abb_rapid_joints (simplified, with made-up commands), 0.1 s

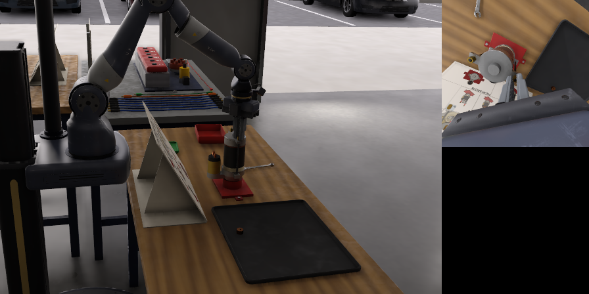R joints 6 38 85 0 57 133, 524 -47 213, 0 0 -100, 66 -75 0, 9. Torso joints 587. Base. Camera 40 -1538 783, 26 90 -36, 97 -26 4
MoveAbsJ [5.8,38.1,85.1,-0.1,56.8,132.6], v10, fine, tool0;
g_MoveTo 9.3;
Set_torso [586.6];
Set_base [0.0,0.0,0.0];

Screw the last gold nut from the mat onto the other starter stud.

MoveAbsJ [5.8,38.1,85.1,-0.1,56.9,132.6], v10, fine, tool0;
g_MoveTo 19.3;
